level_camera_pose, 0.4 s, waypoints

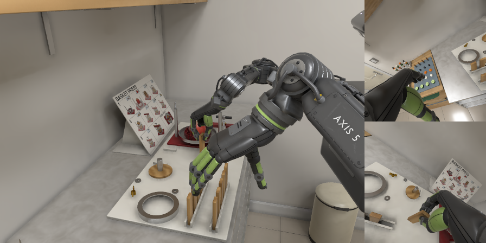R 54 449 922, 0 100 0, -89 0 46, 5, tips 15 36 124, 24 57 125, 6 56 125, -9 41 57, -21 40 52. L 75 309 440, 1 100 1, 100 0 -9, 96, tips 15 12 123, 21 -106 124, 4 -106 125, -13 -107 122, -28 -104 102. Base. Camera 626, -1 39 92, 100 4 0
R513612481500600500411500546005t500500500i500500500m500500500r500500500l500500500 L519577360501600501600500491096t500500500i500500500m500500500r500500500l500500500 B500500500

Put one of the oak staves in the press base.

R512606506500600501424500564000t502515495i498493497m499492497r499501499l500502498 L519577360500600501600500491096
